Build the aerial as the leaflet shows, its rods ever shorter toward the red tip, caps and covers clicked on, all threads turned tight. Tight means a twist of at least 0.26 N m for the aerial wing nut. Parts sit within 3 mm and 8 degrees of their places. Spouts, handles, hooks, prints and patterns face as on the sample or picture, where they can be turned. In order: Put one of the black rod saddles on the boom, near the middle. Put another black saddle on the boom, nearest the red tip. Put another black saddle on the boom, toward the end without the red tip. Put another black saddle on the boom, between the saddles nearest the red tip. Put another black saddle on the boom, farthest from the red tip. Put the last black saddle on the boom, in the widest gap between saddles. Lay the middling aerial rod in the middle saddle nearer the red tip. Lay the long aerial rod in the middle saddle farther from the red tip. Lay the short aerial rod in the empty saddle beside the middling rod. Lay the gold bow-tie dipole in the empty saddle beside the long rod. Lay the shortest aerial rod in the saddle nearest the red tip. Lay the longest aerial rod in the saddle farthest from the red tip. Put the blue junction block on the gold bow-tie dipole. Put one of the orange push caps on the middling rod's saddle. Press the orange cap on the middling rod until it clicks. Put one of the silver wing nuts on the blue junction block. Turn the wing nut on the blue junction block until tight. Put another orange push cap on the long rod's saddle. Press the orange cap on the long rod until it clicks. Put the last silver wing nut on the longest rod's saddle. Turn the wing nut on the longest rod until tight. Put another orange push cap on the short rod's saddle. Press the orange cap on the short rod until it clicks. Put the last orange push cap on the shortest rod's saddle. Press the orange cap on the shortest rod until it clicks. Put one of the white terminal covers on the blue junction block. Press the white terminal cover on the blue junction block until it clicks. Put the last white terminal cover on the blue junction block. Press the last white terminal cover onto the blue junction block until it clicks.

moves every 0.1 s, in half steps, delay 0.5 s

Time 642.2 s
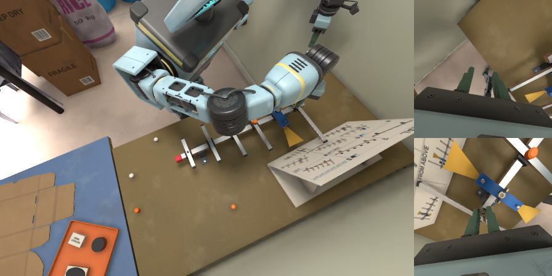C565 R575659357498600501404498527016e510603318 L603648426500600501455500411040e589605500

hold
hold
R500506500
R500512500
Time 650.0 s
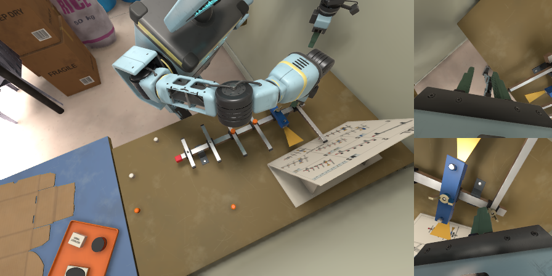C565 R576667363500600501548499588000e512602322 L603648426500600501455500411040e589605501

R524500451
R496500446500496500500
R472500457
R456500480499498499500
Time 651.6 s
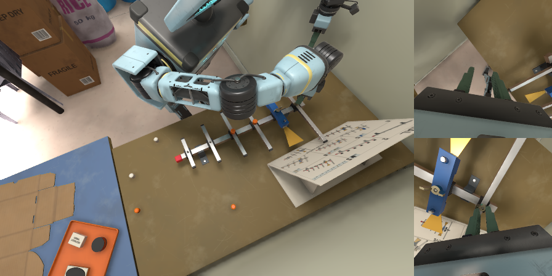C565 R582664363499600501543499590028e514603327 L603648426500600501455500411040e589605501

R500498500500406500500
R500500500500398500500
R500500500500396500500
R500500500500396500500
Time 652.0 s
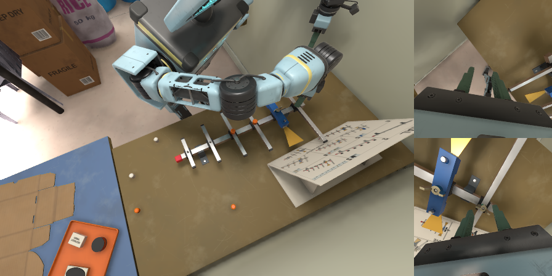C565 R582665363499600501537499593042e514603327 L603648426500600501455500411040e589605501

R500500500500396500500
R500500500500396500500
R500500500500396500500
R500500500500396500500
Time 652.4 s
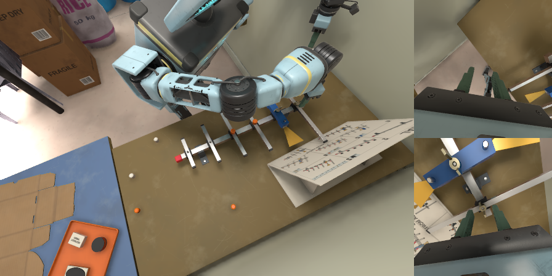C565 R582664363499600501455499589042e515605326 L603648426500600501455500411040e589605501

R500500500500396500500
R500502500500396500500
R500500500500396500500
R500500500500396500500e500500500
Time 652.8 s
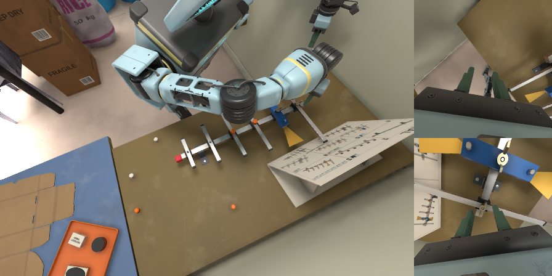C565 R582664363499600501409499541042e515607326 L603648426500600501455500411040e589605501

R500500500500396500500
R500500500500396500500
R500510500500420500500
R500524500500462500500
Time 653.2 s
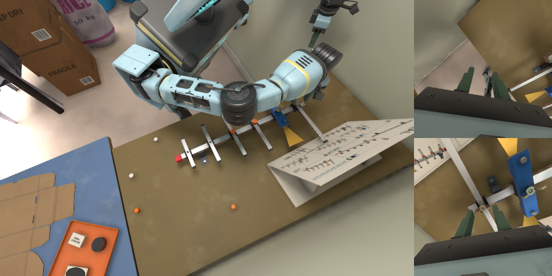C565 R582665363499600501407500464042e515609325 L603648426500600501455500411040e589605501

R500528500
R500522500
R500512500
hold
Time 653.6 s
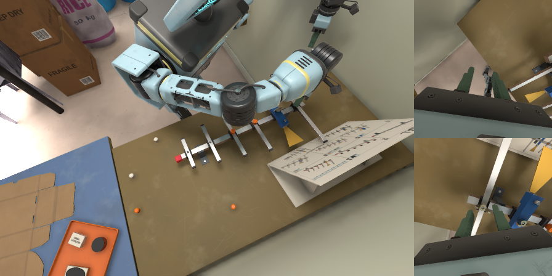C565 R582665363499600501453501412042e515610325 L603648426500600501455500411040e589605501

R500500500
R500500500500500500460
R500500500500500500460
R500500500500500500466
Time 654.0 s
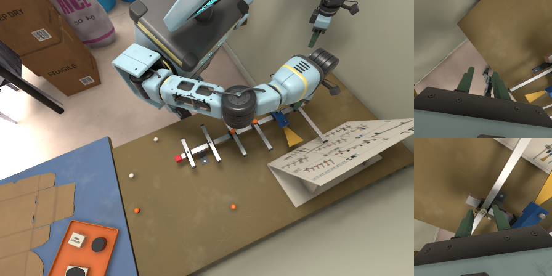C565 R582670363499600501457501410042e515613325 L603648426500600501455500411040e589605501

hold
hold
hold
hold
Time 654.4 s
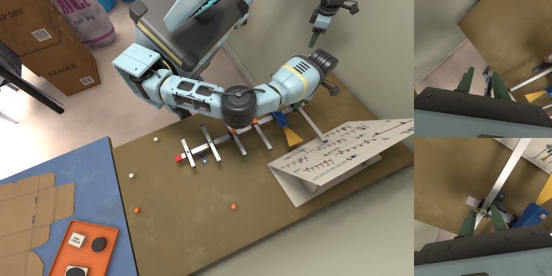C565 R582670363499600501457501410020e515613325 L603648426500600501455500411040e589605501

hold
R500500500500542500500
R500500500500586500500
R500500500500600500500
R500500500500602500500
R500500500500602500500
R500500500500602500500e499486501
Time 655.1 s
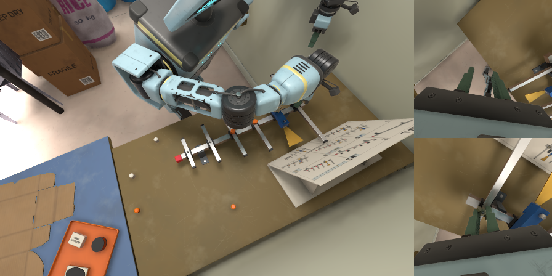C565 R582670363499600501453501412015e515613325 L603648426500600501455500411040e589605501

R500500500500602500500
R500500500500602500500
R500500500500602500500
R500500500500602500500
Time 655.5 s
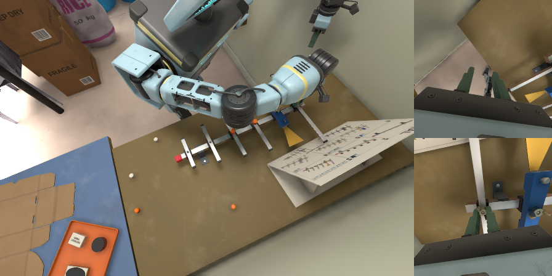C565 R582670363500600501405500468015e515612325 L603648426500600501455500411040e589605501

R499500501501602501500
R497500500501602501500
R499500501500602500500
R499500501500596500500
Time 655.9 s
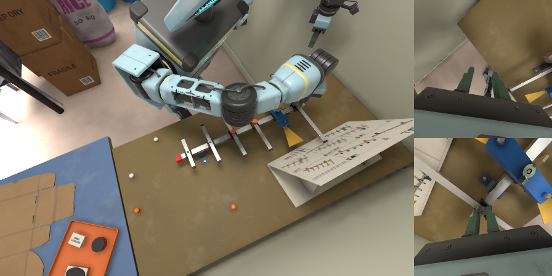C565 R582670363500600501414499551015e515610325 L603648426500600501455500411040e589605501

R500498500500562500500
hold
hold
hold
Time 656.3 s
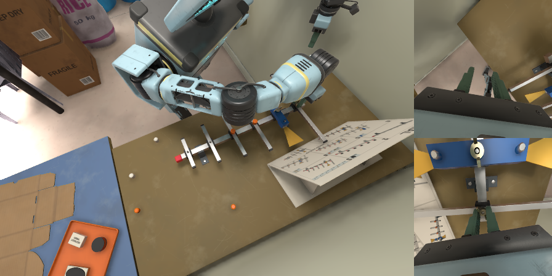C565 R582670363499600501464498593015e515609325 L603648426500600501455500411040e589605501

hold
hold
hold
hold
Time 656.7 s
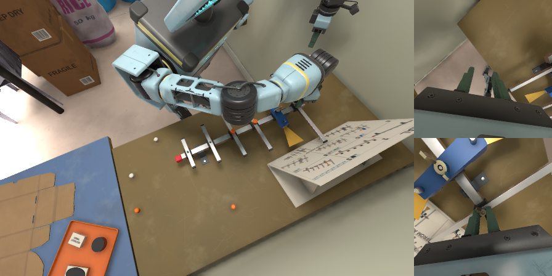C565 R582670363499600501498499600015e515608326 L603648426500600501455500411040e589605501

R500496500500504500520
hold
hold
hold
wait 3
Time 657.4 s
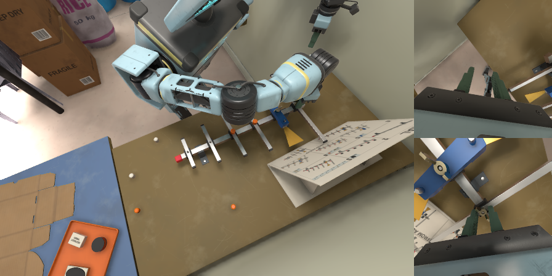C565 R582670363500600501499499600035e515608326 L603648426500600501455500411040e589605501

R499502501
hold
R500502500
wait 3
R497474497
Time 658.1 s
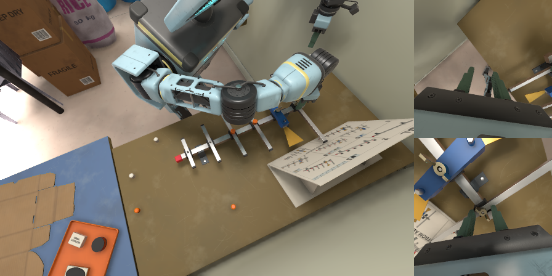C565 R582670363499600501500499600035e515608326 L603648426500600501455500411040e589605501

R488450489
R465446467e469458460
R439456445
R426464433
R422470428
R419474429
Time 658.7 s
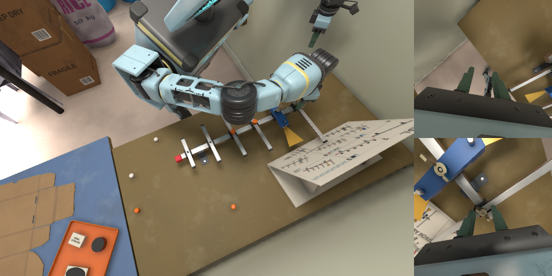C565 R581666363499600501500499600035e514605324 L603649426499600501455500411040e589605501

R420478430
R420480427
R419480426e414490443
R419482429e410488450
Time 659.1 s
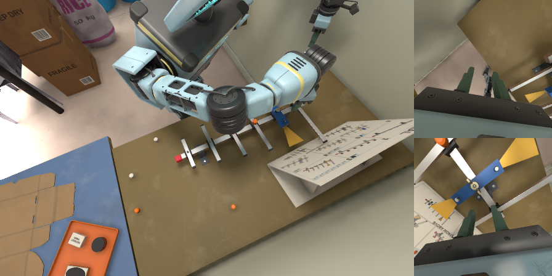C565 R566657349500600501500499600035e501598308 L603648426500600501455500411040e589605501

R419484429
R420484427
R420486427
R420486427
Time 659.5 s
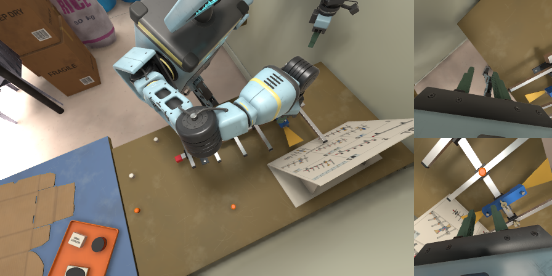C565 R548652333500600501500499600035e482596293 L603648426499600501455500411040e589605501

R420488427
R419490426e403514486
R420494427e405514493
R423498433
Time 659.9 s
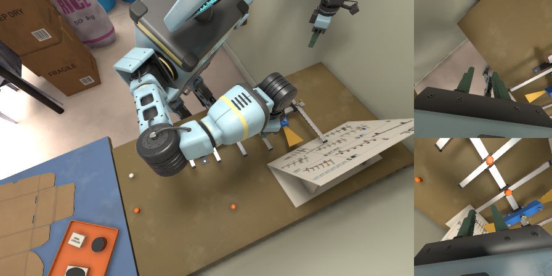C565 R530648317500600501500499600035e461596284 L603648426499600501455500411040e589605501

R429502438
R448508453
R467516468
R484512485
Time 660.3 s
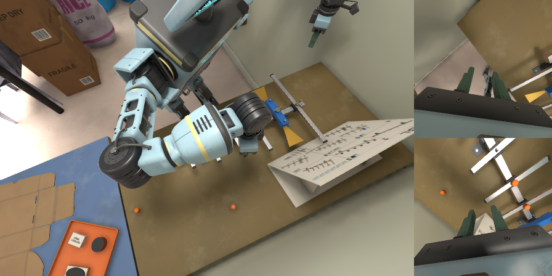C565 R515646303500600501500499600035e439600281 L603648426499600501455500411040e589605501

hold
hold
hold
B499498497
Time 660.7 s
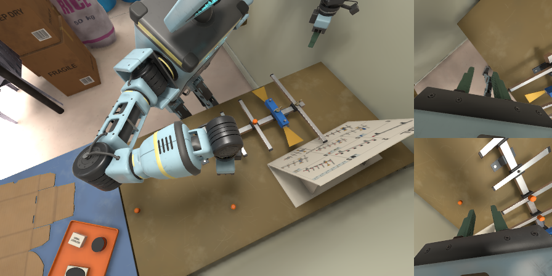C565 R501648292500600501500499600035e426605281 L603648426500600501455500411040e589605501

B498495489
B496491477
B493486465
B491481455
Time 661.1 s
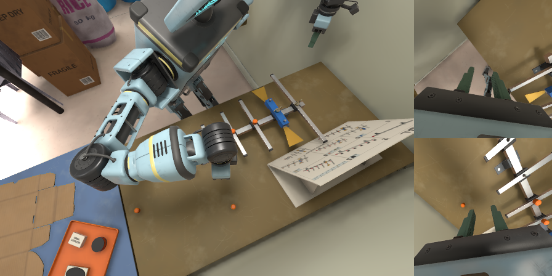C565 R500649290500600501500499600035e425606281 L603648426500600501455500411040e589605501

B489477445
B487475437
B485473431
B484470427
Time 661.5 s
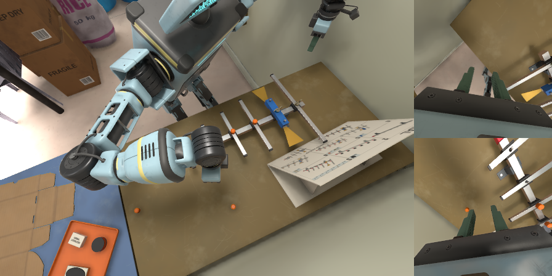C565 R488649287500600501506499600035e413606282 L600649415499600501449500414040e590605491

B484469424
B484470424
B484470425
B484471429
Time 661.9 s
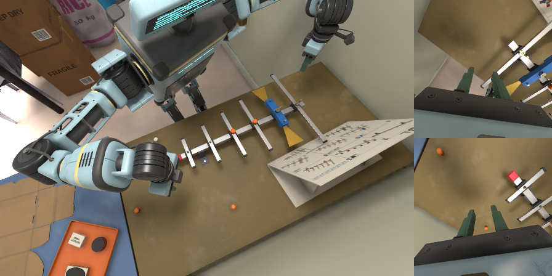C565 R446649279500600501527499596035e376606289 L582649381500600501432500427040e589605461

B485473433
B488477440
B490480449
B492484460
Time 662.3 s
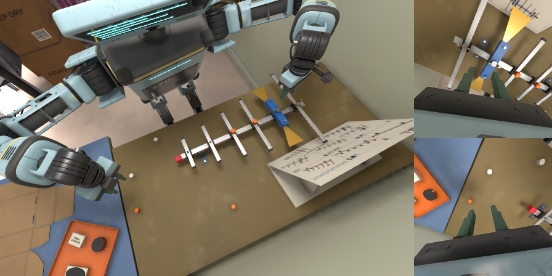C565 R404649280501600501546499589035e333606307 L558648352500600501419501442040e580605425

B494488471
B496492482
hold
hold
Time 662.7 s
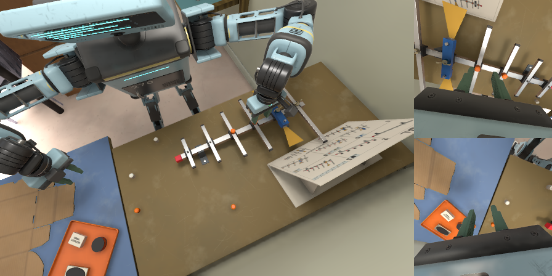C565 R368649289501600501562499579035e303606328 L532648331500600501409501458040e568605398

hold
hold
hold
hold
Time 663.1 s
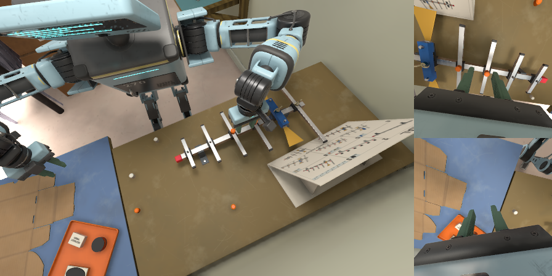C565 R356649293501600501567499575035e294606336 L522648326500600501407501464040e562605390

hold
hold
E509500
E531500
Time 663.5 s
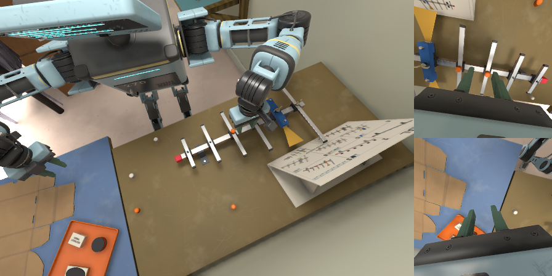C565 R356649293501600501566499575035e294606336 L523648326500600501407500463040e563605391

E553500
E560500
E545500
hold
hold
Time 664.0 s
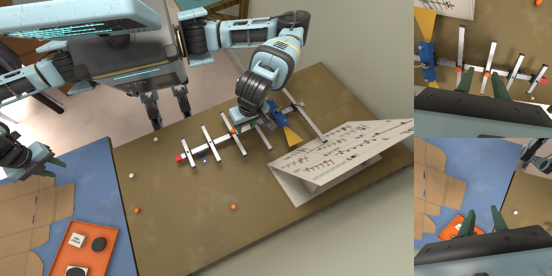C565 R356649293501600501566499575035e294606336 L523648326500600501407500463040e562605391

hold
hold
hold
hold
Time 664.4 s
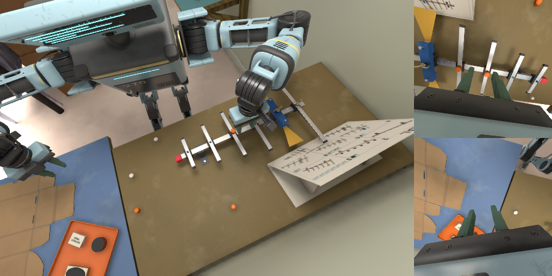C565 R356649293501600501566499575035e294606336 L523648326500600501407500463040e562605391

L496494480
L490492455500500500496
L486506433
L485522418500498500500
L483534411
L481538409e461498426
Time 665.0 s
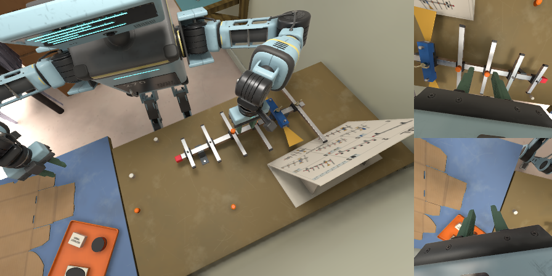C565 R356648293501600501566499575035e294606336 L523648325500600501407500463040e562605389

L483542411
L483544411498498499500
L483546411
L482548413
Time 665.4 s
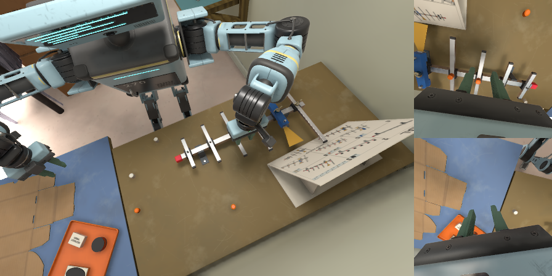C565 R356649293501600501566499575035e294606336 L520651310500600501407500463036e556604374

L482550413498498499500
L483552416
L485552425
L488552436
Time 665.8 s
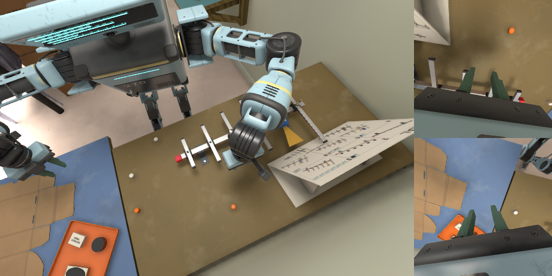C565 R356648293500600501566499575035e294606336 L516661288500600501408500462036e546606358

L493546454
L496536472
L500520487500498500500
hold
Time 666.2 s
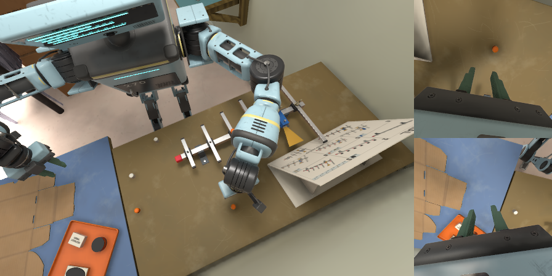C565 R356649293500600501566499575035e294606336 L512673270500600501408500461036e532613344

L500500500
hold
hold
hold
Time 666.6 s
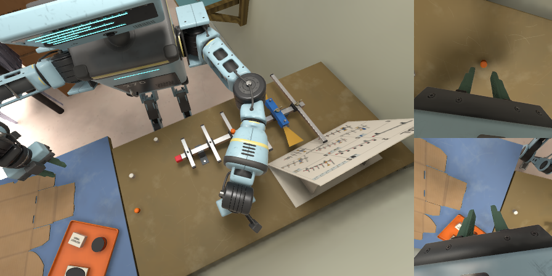C565 R356649293501600501566499575035e294606336 L511680263500600501408500461036e524618338

L502500501
L504500501
hold
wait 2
L500518500
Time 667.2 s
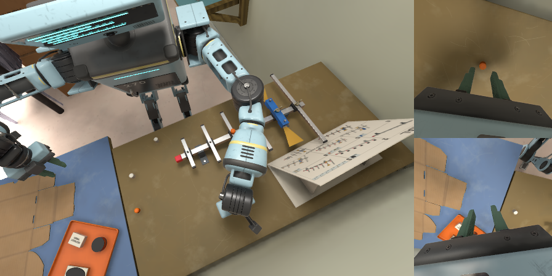C565 R356649293501600501566499575035e294606336 L511680263500600501408500460036e524618338

L498538499
L498546499
L500540500498500499500
L500534500
L500524500
